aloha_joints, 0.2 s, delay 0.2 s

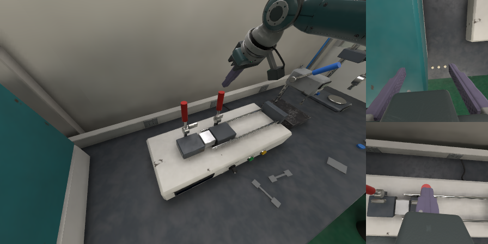R joints 34 40 -31 73 39 -65 15, 468 -329 1195, 45 -5 -89, -3 -100 4, 0. L joints 87 67 -80 111 92 -98 45, 312 274 1363, 0 0 -100, 0 -100 0, 80. Torso joints 942. Camera 172 -32 1426, 61 -27 -75, -40 -92 0
[1.524, 1.166, -1.395, 1.944, 1.602, -1.702, 0.779, 1.00, 0.591, 0.695, -0.548, 1.276, 0.687, -1.132, 0.255, 0.00, 0.942]

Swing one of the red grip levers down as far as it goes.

[1.524, 1.166, -1.394, 1.942, 1.603, -1.702, 0.778, 1.00, 0.672, 0.520, -0.573, 0.856, 0.623, -0.774, 0.119, 0.00, 0.942]
